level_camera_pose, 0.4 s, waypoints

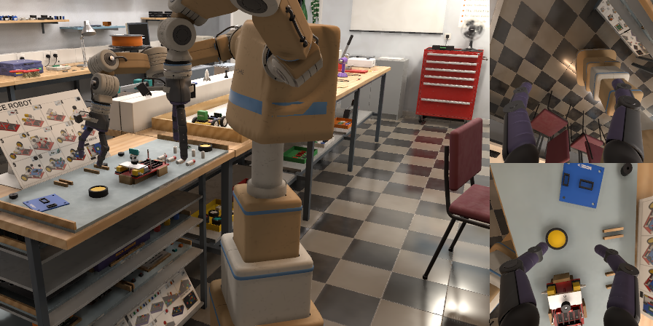R -483 459 1402, -23 96 -15, -79 -9 61, 76, tips 0 -46 146, 0 46 146. L -140 289 995, 0 100 0, -24 0 97, 126, tips 0 75 146, 0 -74 147. Base. Camera 588, 0 32 95, 100 -2 0
R379615601477596485421491561076t500500500i500500500 L465572499500600500476500597126t500500500i500500500 B500500500

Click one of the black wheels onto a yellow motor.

R380618598460588473435493576076 B499500500
